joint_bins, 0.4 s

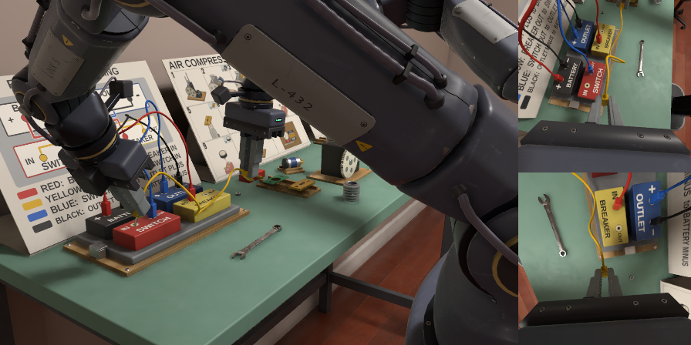R joints 14 54 42 79 -54 68 -46, 571 -120 85, 7 8 -99, 100 -8 6, 11. L joints 23 43 27 82 -7 54 -83, 562 164 105, 9 -53 -84, -99 -14 -2, 11. Torso joints 525. Base. Camera 16 619 374, 56 -77 -30, -81 -58 0

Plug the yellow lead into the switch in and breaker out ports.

157 130 153 130 157 101 112 0 146 137 144 121 148 126 112 0 128 128 128 128
